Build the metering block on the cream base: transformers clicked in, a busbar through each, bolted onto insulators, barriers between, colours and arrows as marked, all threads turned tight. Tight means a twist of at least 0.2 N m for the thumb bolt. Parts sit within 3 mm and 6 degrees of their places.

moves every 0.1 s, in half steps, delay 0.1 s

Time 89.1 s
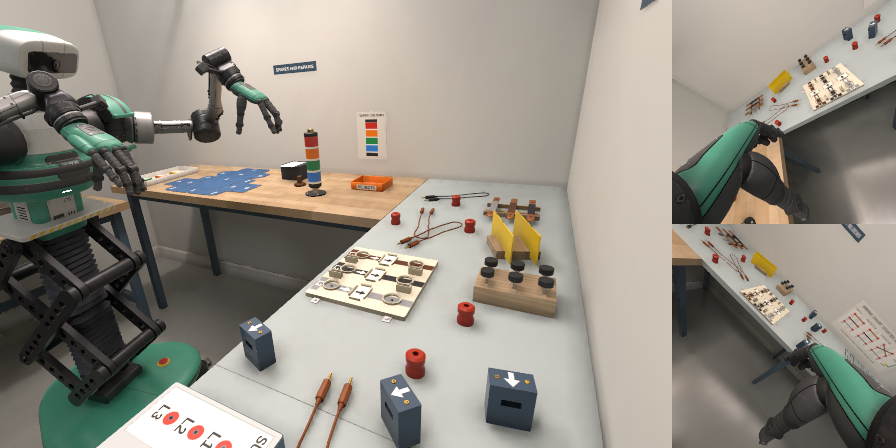C521 R386538433500600500596500472096t515488623i521606624m504606625r487607622l472604602e317519374 L444523518500600500404500528096t515512623i521394624m504394625r487393622l472396602e382522583

hold
R499500501
R497504506504500501500
R495510512510502504500
R491516519517502508500e494502497
R486520528523504513500e494500497
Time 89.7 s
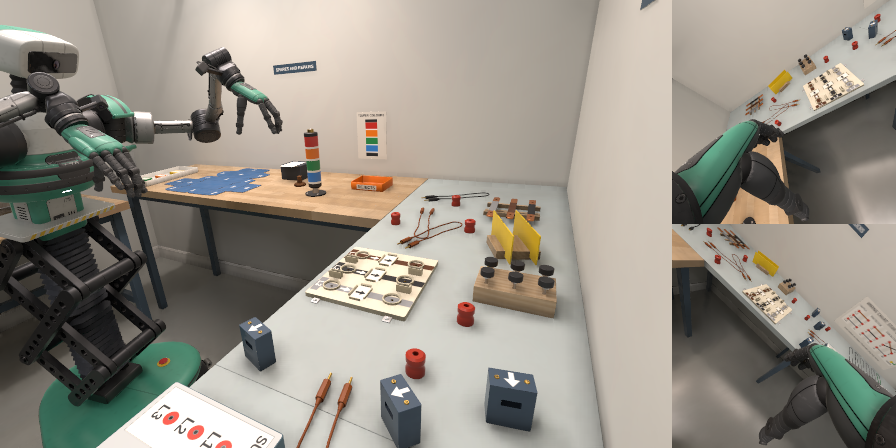C521 R385540435499600504596503471096t515488623i521606624m504606625r487607622l472604602e317519374 L444523518500600500404500528096t515512623i521394624m504394625r487393622l472396602e382522583

R479526538531506517500e493502496
R474528547538510521500e490502496
R469530553545514524500e487506496
R464524559551518530500e486504495
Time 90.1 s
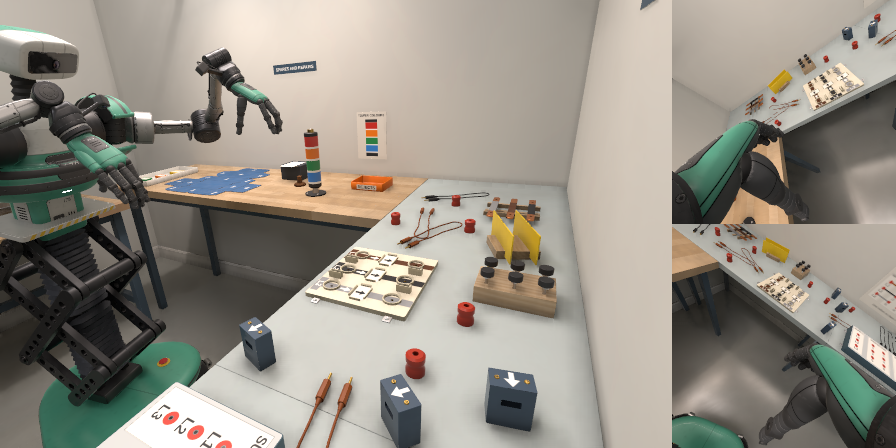C521 R380545444487595528593521469096t515488623i521606624m504606625r487607622l472604602e315520373 L444523518500600500404500528096t515512623i521394624m504394625r487393622l472396602e382522583

R458522565556524537500e486506495
R457512569560530543500e486506495
R456502570564536552500e483506495
R456492570568542561500e481508494
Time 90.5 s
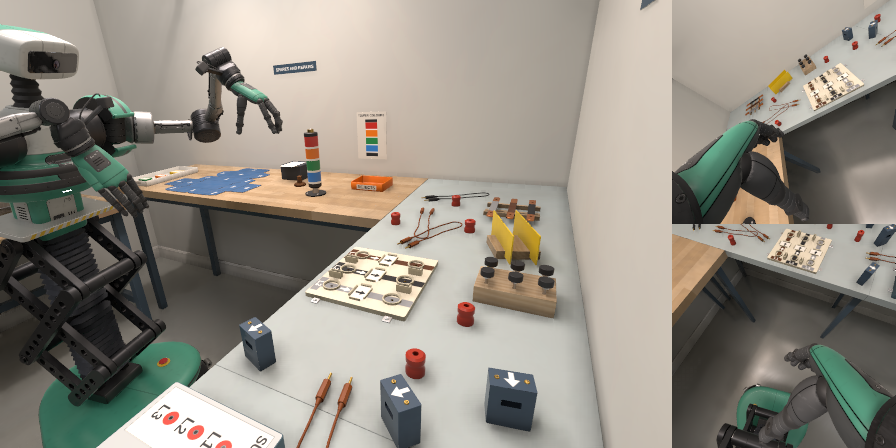C521 R372548459473571566576557469096t515488623i521606624m504606625r487607622l472604602e312521372 L444523518500600500404500528096t515512623i521394624m504394625r487393622l472396602e382522583

R463478569570548568500e478508494
R475464561569554578500e478508494
R490452550570560587500e476506494
R509446538572564594500e476506494
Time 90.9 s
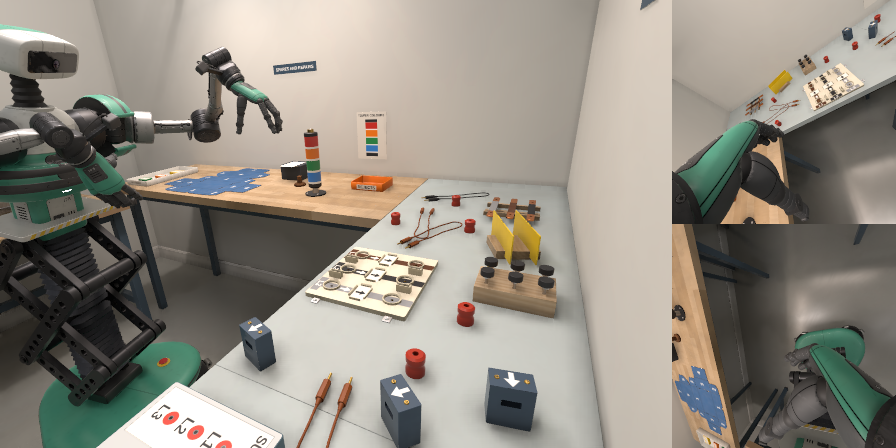C521 R365541474481517597529595489096t515488623i521606624m504606625r487607622l472604602e308522371 L444522518500600500404500528096t515512623i521394624m504394625r487393622l472396602e382522583

R534438522573568601500e476506494
R560434502574570606500e478502494 L500498500
R585432480575574608500e480498495
R608436454579578606500e478496494
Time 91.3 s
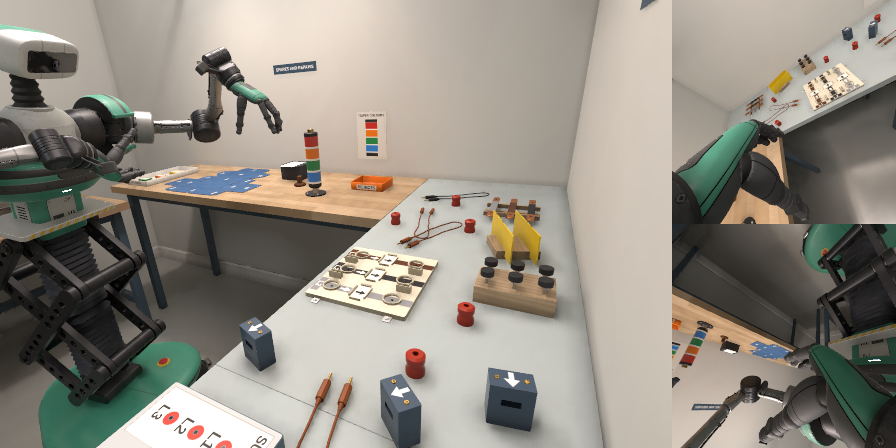C521 R376526478535471589466585541096t515488623i521606624m504606625r487607622l472604602e304523370 L444523518500600500404500528096t515512623i521394624m504394625r487393622l472396602e382522583

R624440428581580602500e483494495
R627452407580580596500e490490496
R620464390578578586500e494488497
R605478380577576579500
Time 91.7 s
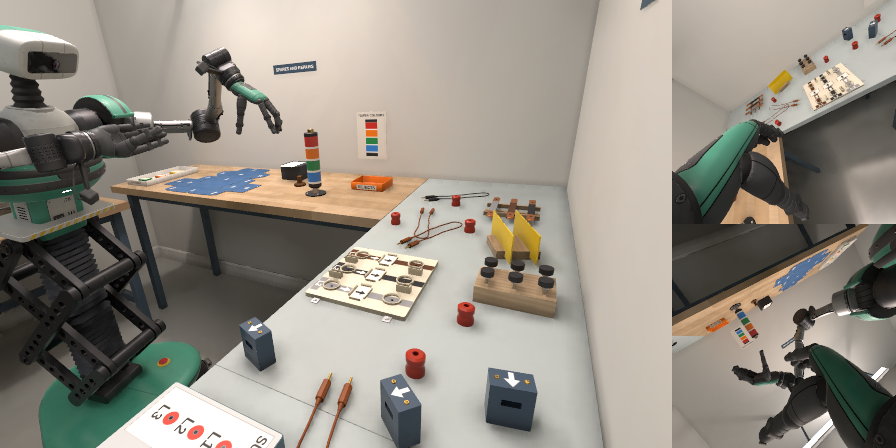C521 R402515460592481535467517593096t515488623i521606624m504606625r487607622l472604602e301521369 L444523518500600500404500528096t515512623i521394624m504394625r487393622l472396602e382522583

R585490375573574574500
R564502375570572568500
R543516380569570564500
R522528388568568561500e497486500
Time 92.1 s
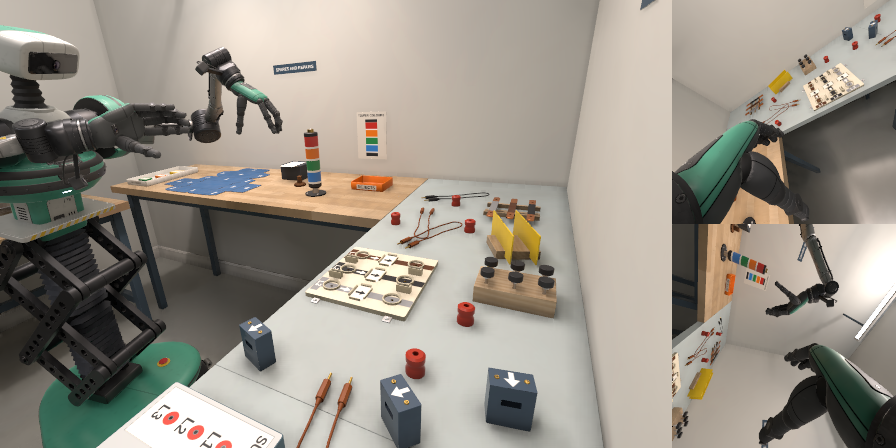C521 R419517433596527487522463590096t515488623i521606624m504606625r487607622l472604602e300518368 L444522518500600500404500528096t515512623i521394624m504394625r487393622l472396602e382522583

R504536399566566559500e497484500
R487538413560562556500e497486500
R473540428555558552500e497486500
R464538441549556550500e500486500
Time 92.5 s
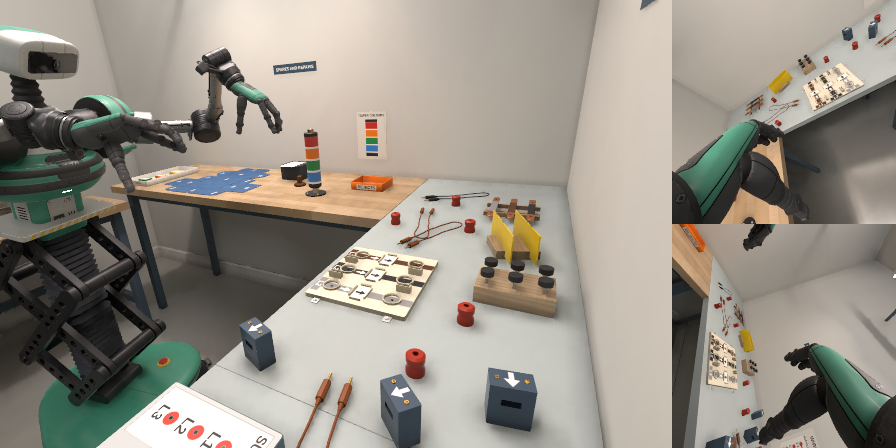C521 R417526413565571474573451547096t515488623i521606624m504606625r487607622l472604602e299516368 L444522518500600500404500528096t515512623i521394624m504394625r487393622l472396602e382522583

R456536453545552546500e496488499
R451534464539546543500e496490499
R449528473533542538500
R451522480527538535500
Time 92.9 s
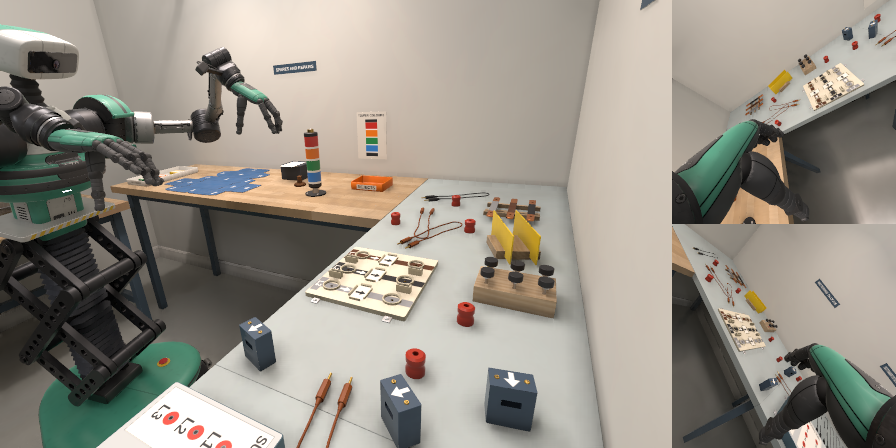C521 R407535405531594483595469504096t515488623i521606624m504606625r487607622l472604602e298514368 L444523518500600500404500528096t515512623i521394624m504394625r487393622l472396602e382522583

R454516486523532531500
R460512491518526527500
R466508493515522522500
R471506496511516518500
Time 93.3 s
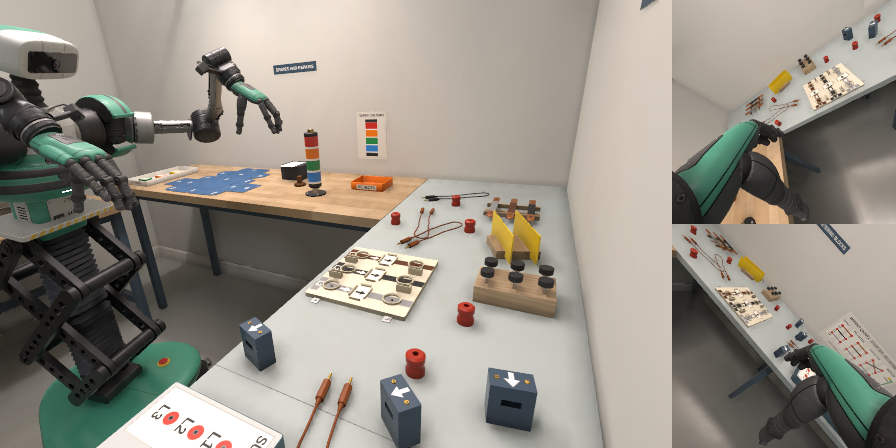C521 R397539403508600495597491479096t515488623i521606624m504606625r487607622l472604602e298513368 L444523518500600500404500528096t515512623i521394624m504394625r487393622l472396602e382522583

R479504497508512512500
R487502499503506508500
R494500500502502504500
hold
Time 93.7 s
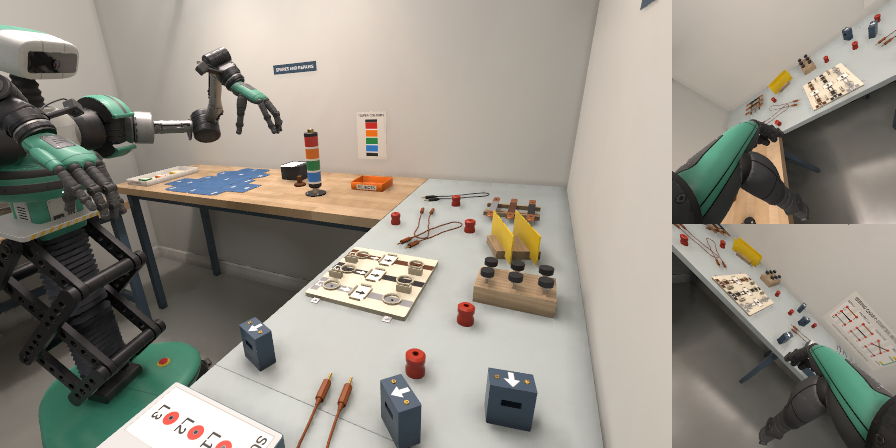C521 R393540402500600500596500472096t515488623i521606624m504606625r487607622l472604602e298512368 L444523518500600500404500528096t515512623i521394624m504394625r487393622l472396602e382522583

hold
hold
B502501499
B506502499
B509503498
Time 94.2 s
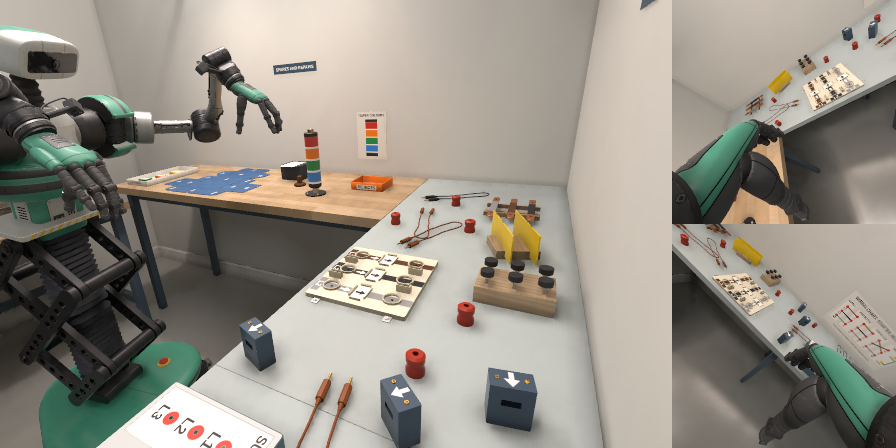C521 R393540402500600500596500472096t515488623i521606624m504606625r487607622l472604602e298512368 L444522518500600500404500528096t515512623i521394624m504394625r487393622l472396602e382522583

B512503498
B515504497
B519506496
B521507495
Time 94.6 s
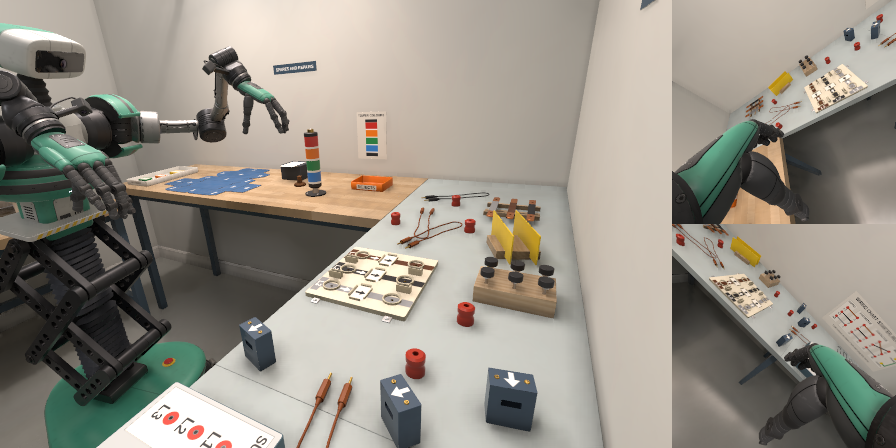C521 R398540402500600500596500471096t515488623i521606624m504606625r487607622l472604602e302512368 L450522517500600500404500529096t515512623i521394624m504394625r487393622l472396602e387522582

B524507495
B526508494
B529509493
B532510493
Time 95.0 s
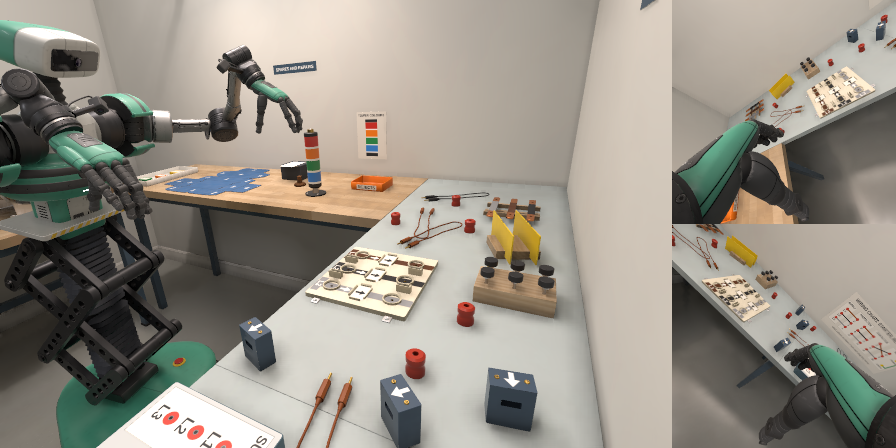C521 R407540400500600500595500470096t515488623i521606624m504606625r487607622l472604602e310512368 L461522515500600500405500530096t515512623i521394624m504394625r487393622l472396602e399522581

B534510493
B536511492
B538511492
B540512492
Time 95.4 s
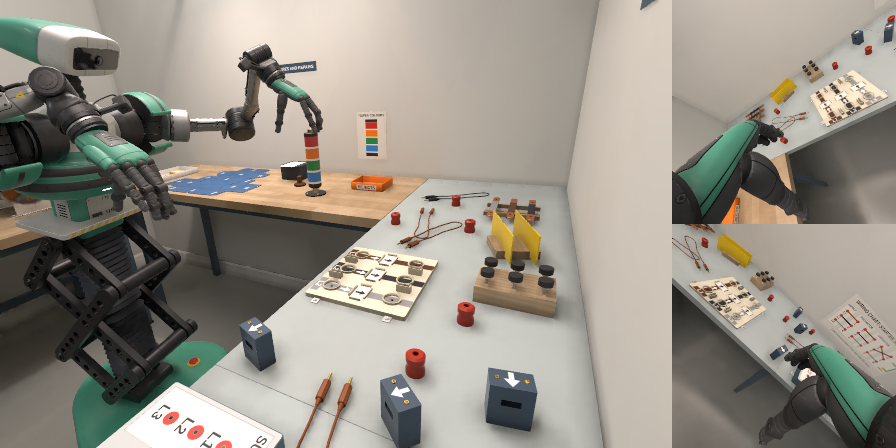C521 R420540398500600500595500468096t515488623i521606624m504606625r487607622l472604602e321512368 L476523511500600500405500532096t515512623i521394624m504394625r487393622l472396602e415522579

B541512491
B543513490
B544513490
B545514491
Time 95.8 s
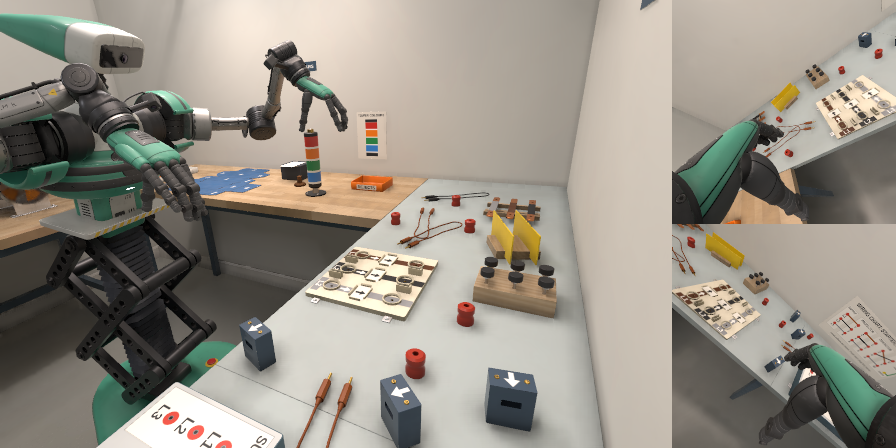C521 R435540394500600500594500465096t515488623i521606624m504606625r487607622l472604602e336512367 L494522506500600500406500535096t515512623i521394624m504394625r487393622l472396602e434522576

B545514490
B546514490
B546513490
B546514490
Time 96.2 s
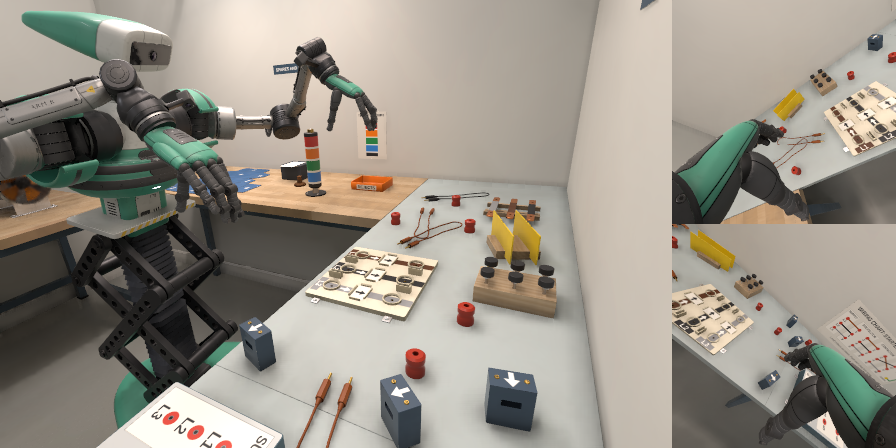C521 R452540390500600500593500463096t515488623i521606624m504606625r487607622l472604602e351512366 L514523501500600500407500538096t515512623i521394624m504394625r487393622l472396602e456522572

B545514490
B545514490
B544513491
B544513490
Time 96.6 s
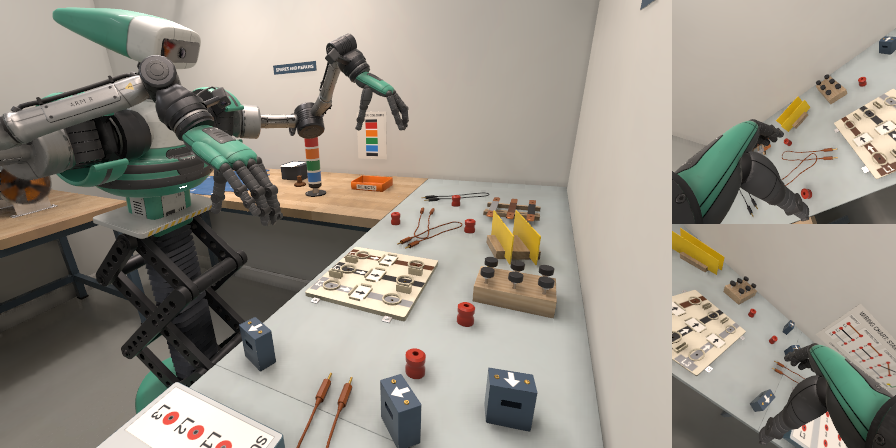C521 R468540386500600500592500460096t515488623i521606624m504606625r487607622l472604602e367512364 L533523495500600500408500540096t515512623i521394624m504394625r487393622l472396602e477522567

B542512491
B541512491
B539512492
B538512491
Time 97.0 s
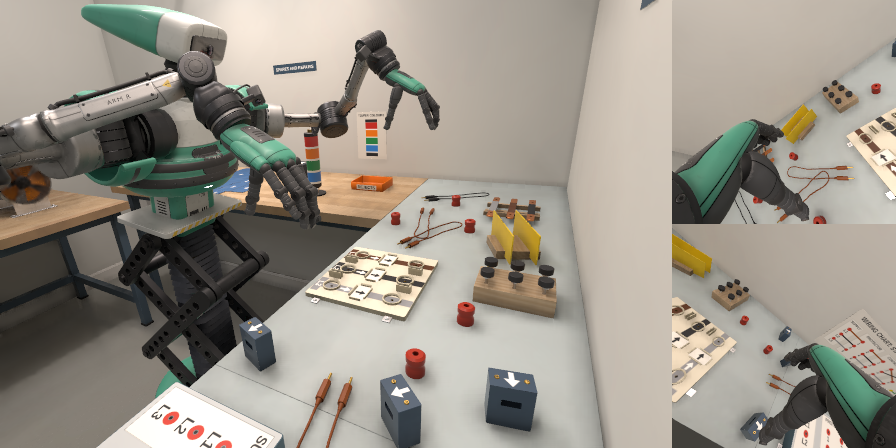C521 R483540381500600500591500458096t515488623i521606624m504606625r487607622l472604602e382512362 L551523488500600501409500542096t515512623i521394624m504394625r487393622l472396602e497522562

B536511492
B534510493
B531509494
B529509494
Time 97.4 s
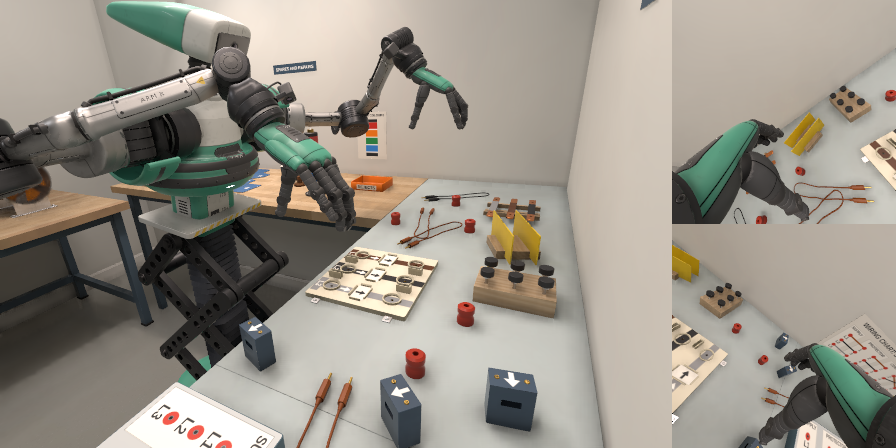C521 R496540377500600500590500456096t515488623i521606624m504606625r487607622l472604602e394512361 L566523483500600501410500544096t515512623i521394624m504394625r487393622l472396602e514522558

B526508494
B524507494
B521506495
B518506496
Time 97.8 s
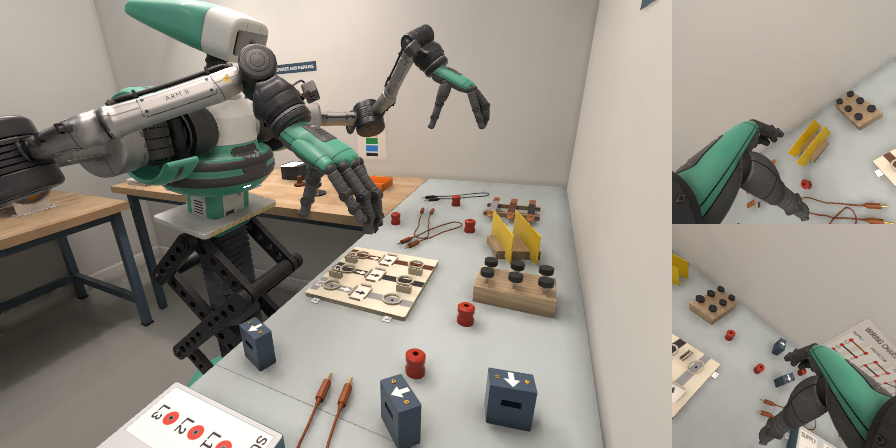C521 R505540374500600500589500454096t515488623i521606624m504606625r487607622l472604602e403512359 L577523478500600500411500546096t515512623i521394624m504394625r487393622l472396602e527522554

B514505497
B511503498
B508502498
B505502499
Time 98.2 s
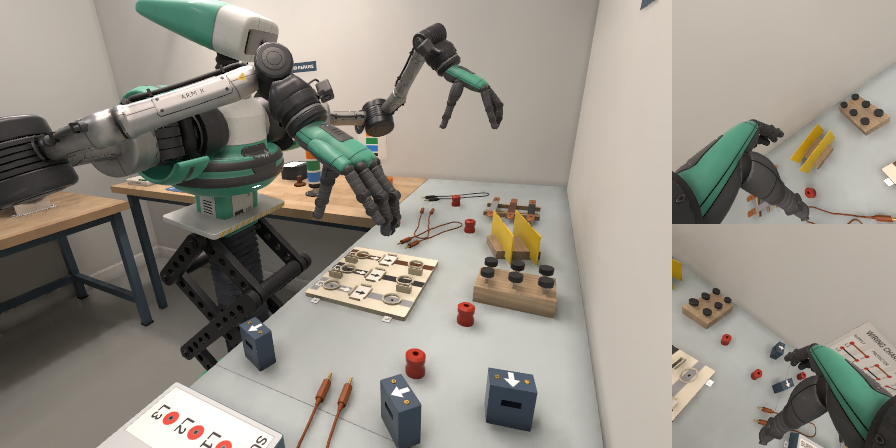C521 R510540372500600500589500454096t515488623i521606624m504606625r487607622l472604602e409512358 L582523476500600500412500547096t515512623i521394624m504394625r487393622l472396602e534522552

hold
hold
hold
hold
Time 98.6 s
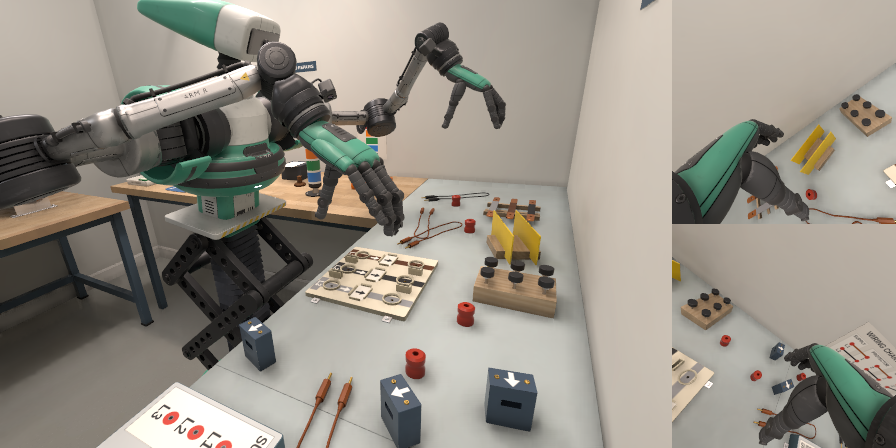C521 R510540372500600500589500454096t515488623i521606624m504606625r487607622l472604602e410512358 L583523476500600500412500547096t515512623i521394624m504394625r487393622l472396602e535522551

hold
hold
hold
hold
R500502500 L500502500
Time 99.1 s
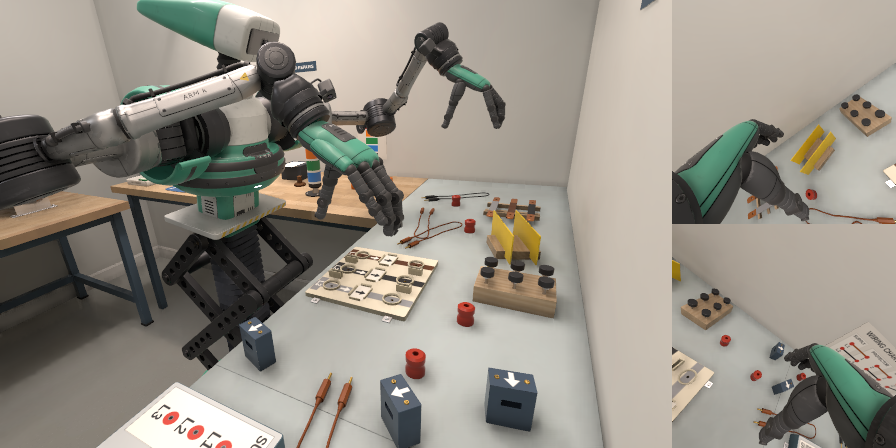C521 R510540372500600500589500454096t515488623i521606624m504606625r487607622l472604602e410512358 L583523476500600501412500547096t515512623i521394624m504394625r487393622l472396602e535522551

R501514501e511540497 L501514499e506534484
R501532501501500501500e521580495 L501532499e511568470
R501546501e525604496 L501546499e515588462
R501532499e524594497 L503532500e512574465
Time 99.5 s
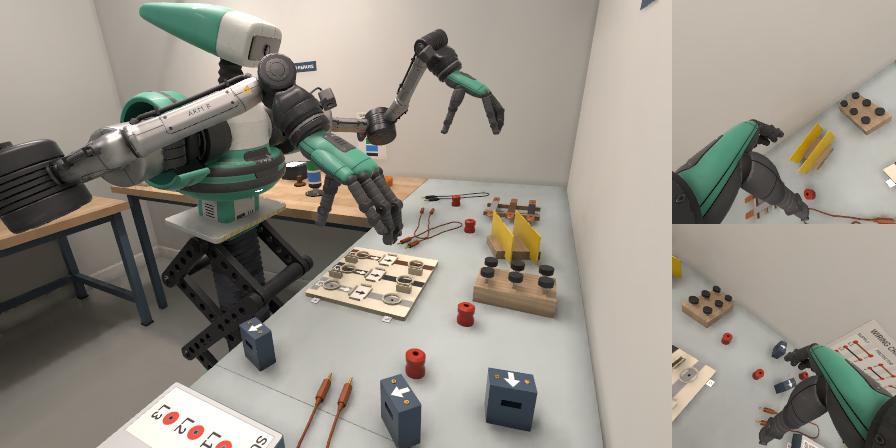C521 R510544372499600500588501453096t515488623i521606624m504606625r487607622l472604602e412520357 L583527476500600501412500547096t515512623i521394624m504394625r487393622l472396602e536529549

Re523574502 L499512501e508550467
R496498502499500499500e516542503 L495496503e503522479
Re506514503
hold
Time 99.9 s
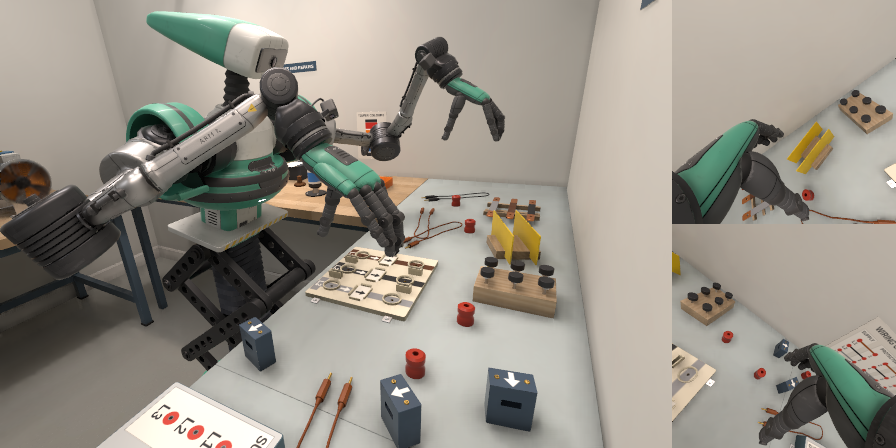C521 R510547372500600500588500453096t515488623i521606624m504606625r487607622l472604602e416535357 L583530475500600500412500547096t515512623i521394624m504394625r487393622l472396602e538540543

hold
hold
hold
Ri501500500r500487501l500497502
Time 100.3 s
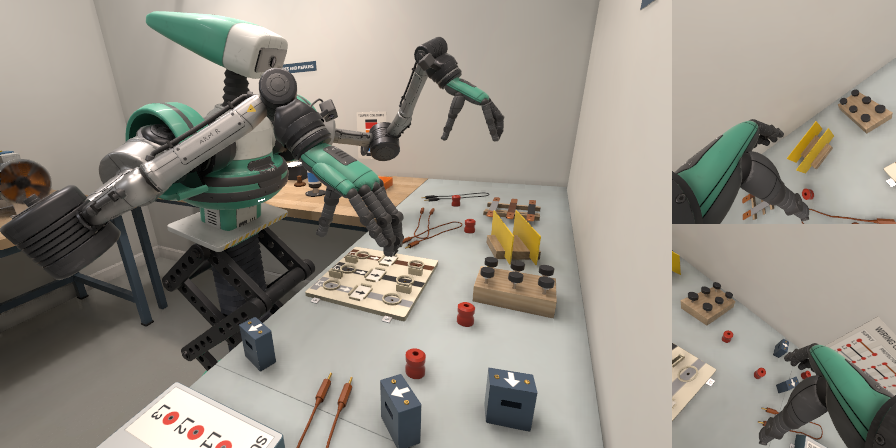C521 R510547372500600500588500453096t515488623i521606624m504606625r487607622l472604602e416535357 L583530475500600501412500547096t515512623i521394624m504394625r487393622l472396602e538540543

Ri502500500m501500500r500460494l502476507
Rm502500500r502439468l506444494
Ri502500500m502500500r503448451l507439465
Rr503475453l504462452
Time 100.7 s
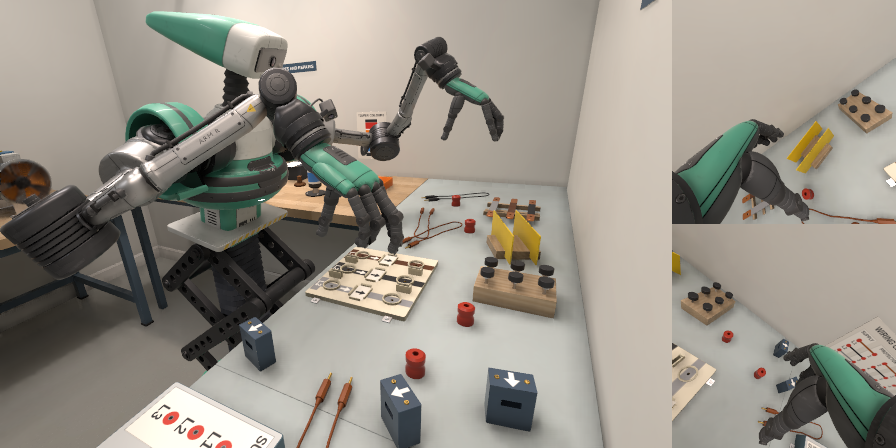C521 R510547372500600500588500453096t515488623i523606624m505606625r488553604l476562606e416535357 L583530476500600501412500547096t515512623i521394624m504394625r487393622l472396602e538540543

Rl501490466
Rl500500488
Rt500501500i500497501m500499500r500500497l501500495
R514508491500498500500t500506501i500490501m500493500
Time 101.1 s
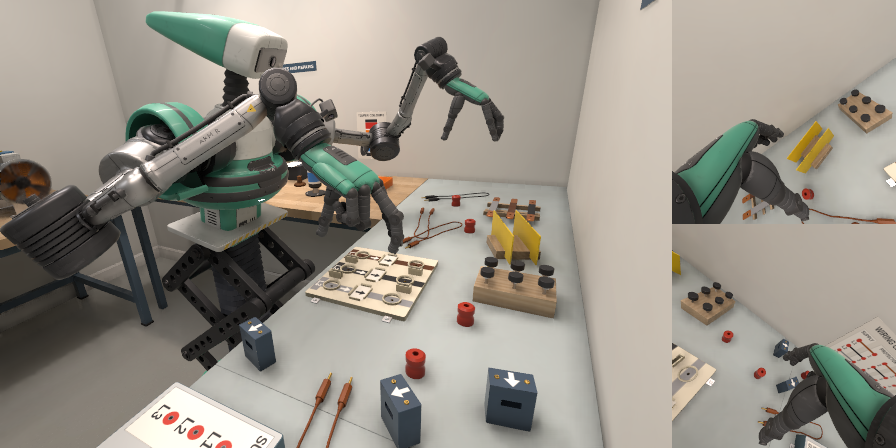C521 R510547372500600500588500453096t515488623i524605624m506606625r490540568l478539563e416535357 L583530476500600501412500547096t515512623i521394624m504394625r487393622l472396602e538540543

R531520477500496500500t500511501i500485501m500488500
R556538462500494500500t500515501i500488500m500488500
R576550448501490499500t500513500i500491500m500488500
R589560440500488500500t500505500i500496500m500495500
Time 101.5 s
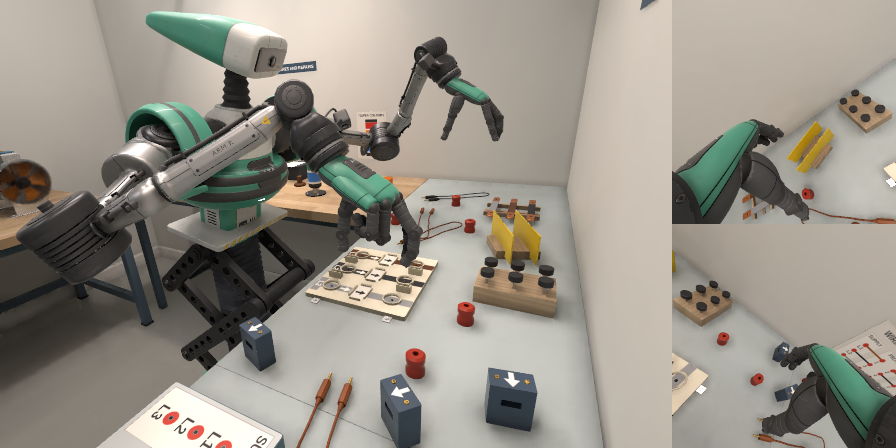C521 R518552367500600500590500456076t515501624i524590625m506594625r490540566l479539560e420537358 L583530476500600501412500547096t515512623i521394624m504394625r487393622l472396602e538540543

R594564434499488499500t500504500i500497500m500495500
R597564434499490499500t500507500m500498500r500500499
R597562434499490499500t500501500i500500499m500499500
R594560437499490499500t500505500i500497500m500497500
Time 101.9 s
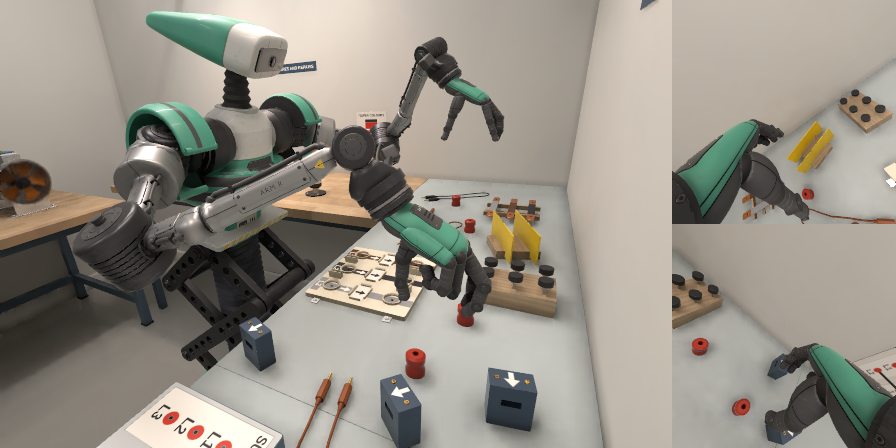C521 R537565353499600501593501464064t515508624i524587625m506588625r490540566l479539559e433543361 L583530476500600501412500547096t515512623i521394624m504394625r487393622l472396602e538540543

R589558440498490496500t500498500i500499500m500498500
R574548451498492496500t500499500i500500501
R556534462497494497500i500501500r500500501
R531518477497496497500
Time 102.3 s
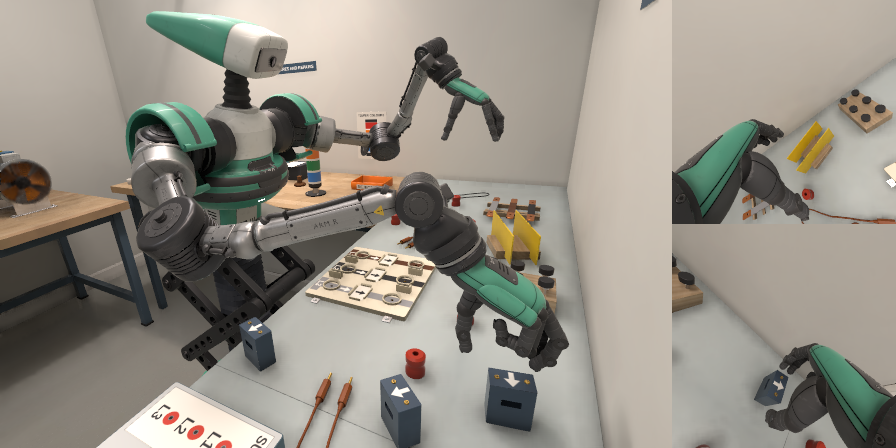C521 R554576341499600501595501470063t515508624i524586626m506586625r490540566l479539559e450544368 L583530475500600501412500547096t515512623i521394624m504394625r487393622l472396602e538540543

R514506491
hold
hold
R494516497
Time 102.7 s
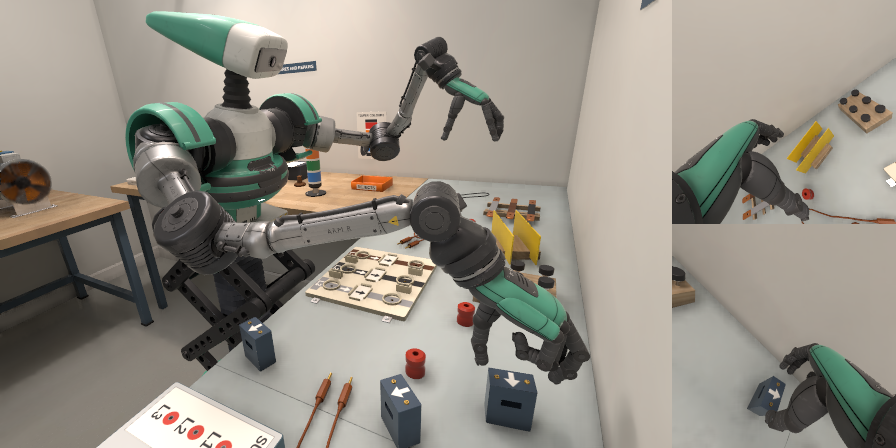C521 R557578339500600500596500471064t515508624i524586625m506586625r490540566l479539559e455543370 L583530476500600501412500547096t515512623i521394624m504394625r487393622l472396602e538540543

R493532496
R496542496
R499534499500500500500
R499522501
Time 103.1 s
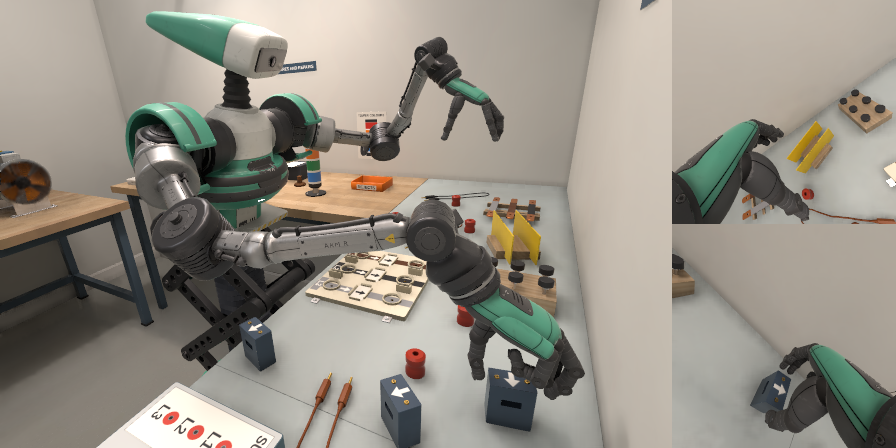C521 R556584339500600500596500471064t515507624i524586625m506586625r490540566l479539559e453545370 L583530476500600501412500547096t515512623i521394624m504394625r487393622l472396602e538540543

hold
R500500500
Re500492497
hold
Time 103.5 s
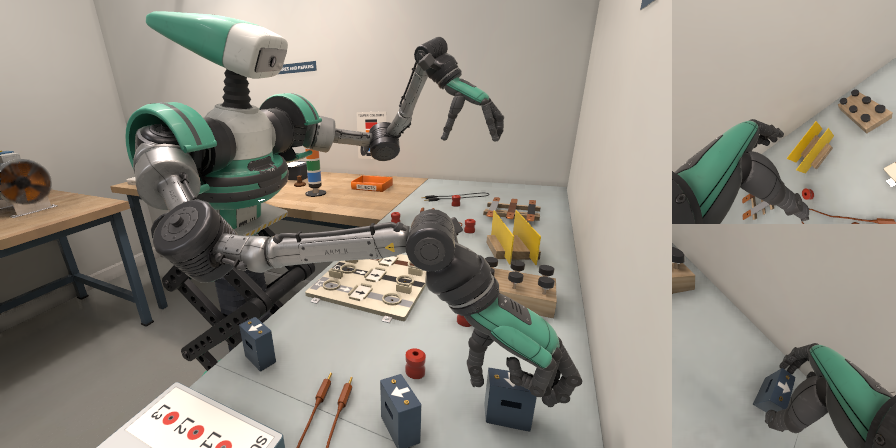C521 R556586339500600500596500471064t515507624i524586625m506586625r490540566l479539559e453546371 L583530476500600501412500547096t515512623i521394624m504394625r487393622l472396602e538540543

hold
Rt500503500i500497500m500497500
Rt500508500i500491500m500492500
Rt500512500i500488500m500488500
Rt500511500i500488500m500488500
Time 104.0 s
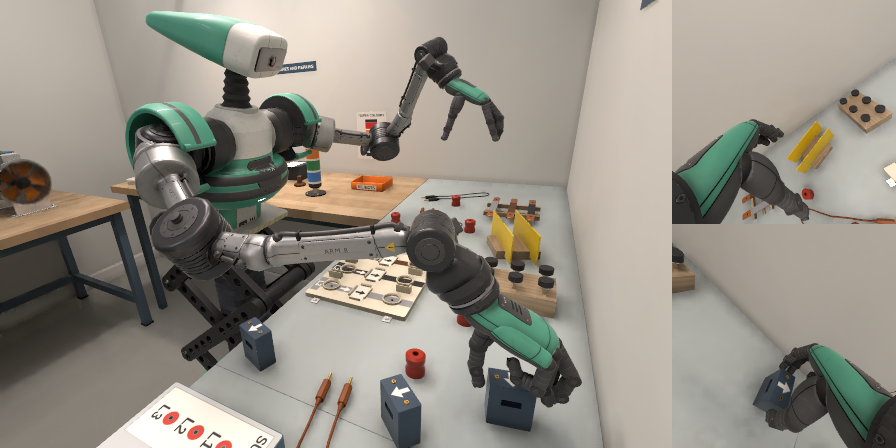C521 R556586339500600500596500471058t515510624i524583625m506583625r490540566l479539559e453545370 L583530476500600501412500547096t515512623i521394624m504394625r487393622l472396602e538540543

Rt500498500i499500500m500495500
Rt501512498i499495499m500496498r500500498l500501499
Rt502527495i499489498m500490497r500500497l500500498
Rt503538490i499483497m500485495l501500497
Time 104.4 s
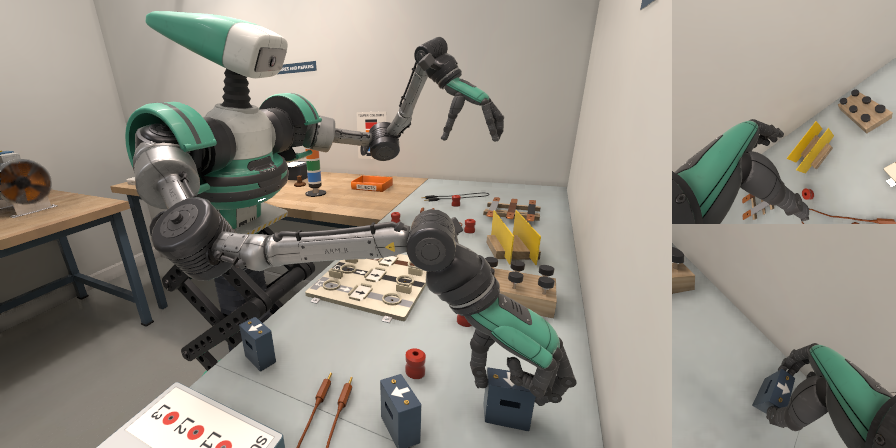C521 R556586339500600500596500471049t515513625i523577625m506576626r490540566l479539559e453545370 L583530476500600501412500547096t515512623i521394624m504394625r487393622l472396602e538540543

R499496501t503536490i499483496r500500497l501500497
R497480506500498500500t503537489i498480495m499482494r500500497
R495462514500494500500m499481494r500500497l500500498
R485460540500482500500r500500497l500500498
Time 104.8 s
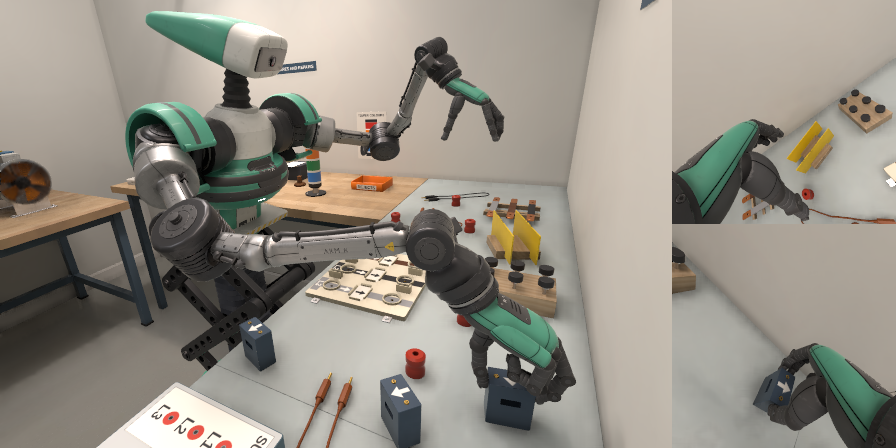C521 R556585339500600500596500472046t515516624i524576625m506577625r491540562l479539556e453545370 L583530475500600501412500547096t515512623i521394624m504394625r487393622l472396602e538540543

R471472574500470500500
R460486598501460501500r500500497l500501498
R457488614501452501500
R454492620501448501500
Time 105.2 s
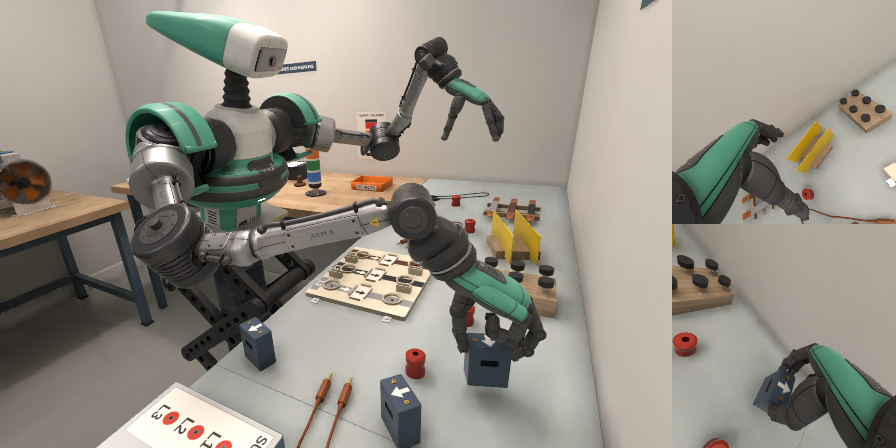C521 R551579352500600499599500490046t515516624i524576625m506577625r491540559l479539554e446547367 L583530476500600501412500547096t515512623i521394624m504394625r487393622l472396602e538540543

R454492620501448501500i498480496r499501499l500501499
R454492620503450500500e474508493
R454490620503450500500e481506494
R453492622501448501500r500501499l500501499e490508499
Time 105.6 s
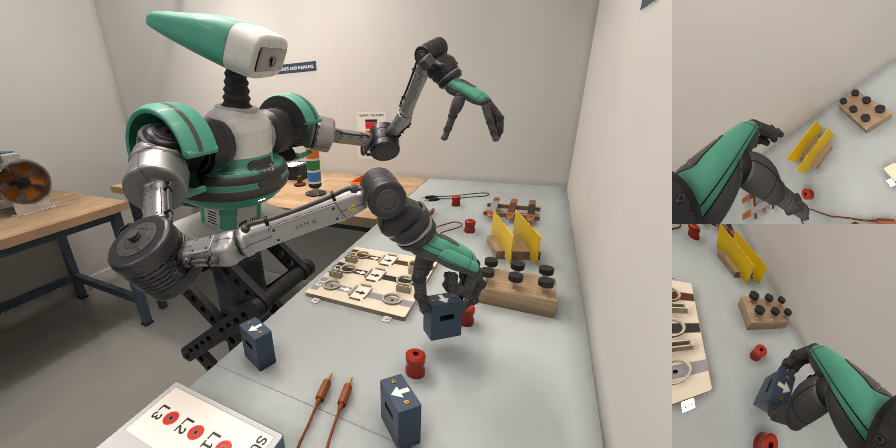C521 R542578376500600499597500525046t515516624i523576625m506577625r490540557l479541552e439550365 L583530476500600501412500547096t515512623i521394624m504394625r487393622l472396602e538540543

R456490621501448501500e499510504
R456490621501448501500e507510507
R454492623503448503500r500502499e515510511
R453492622503448503500
